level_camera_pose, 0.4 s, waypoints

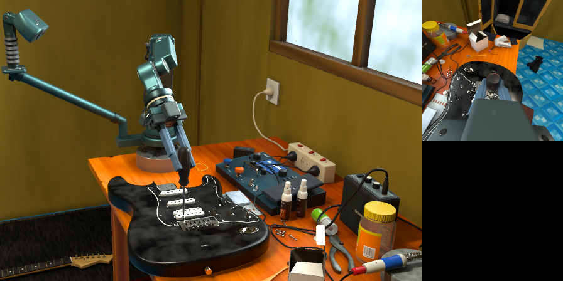R -45 447 1086, 39 73 -57, -83 0 -56, 23. Camera 1359, 1 34 94, 100 -3 0
R489612522539573443417500444023

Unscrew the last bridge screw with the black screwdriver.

R489611522516572433403500476000
